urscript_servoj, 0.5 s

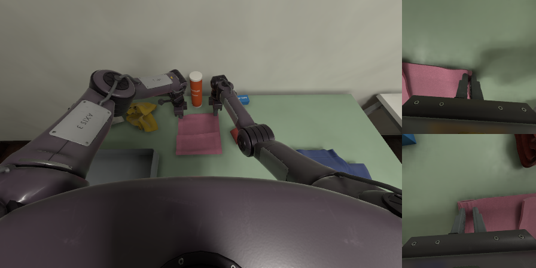R joints 46 -10 -8 34 -3 -88 -77, 618 -87 31, -12 0 -99, -99 -5 12, 15. L joints 80 3 -128 41 -55 21 52, 603 123 18, 0 0 -100, 100 7 0, 5. Torso joints 786. Base. Head 0 62. Camera 121 0 697, 47 0 -89, 0 -100 0
servoj([0.8019, -0.1754, -0.1405, 0.6004, -0.0514, -1.5295, -1.3419]) # right
rq_move(221) # right
servoj([1.4038, 0.0557, -2.2406, 0.7163, -0.9658, 0.3611, 0.9013]) # left
rq_move(244) # left
set_torso([0.786])
set_base([0.000, 0.000, 0.0000])
set_head([0.0008, 1.0822])

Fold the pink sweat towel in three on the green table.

servoj([0.8614, -0.1845, -0.1208, 0.5040, -0.0514, -1.5294, -1.3462]) # right
rq_move(152) # right
servoj([1.3988, 0.0542, -2.2419, 0.7135, -0.9607, 0.3571, 0.9022]) # left
rq_move(255) # left
set_base([0.000, 0.000, -0.0004])
